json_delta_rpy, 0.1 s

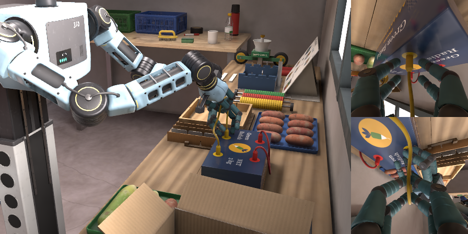R 579 131 232, 22 67 -71, -95 31 0, 0, tips 19 -5 129, 19 4 131, -19 5 130, -19 -4 130. L 593 153 142, 44 -56 -71, 79 62 0, 31, tips 18 23 131, 19 -24 131, -19 -24 131, -19 25 131. Base. Camera 801 -989 635, -30 88 -37, 95 32 0

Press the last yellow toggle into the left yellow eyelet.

{"right": {"position": {"x": -1.5, "y": -4.8, "z": -3.1}, "rotation": {"roll": -0.7, "pitch": 0.4, "yaw": 0.0}}, "left": {"position": {"x": -6.9, "y": 9.6, "z": 5.1}, "grip": 0.27}}
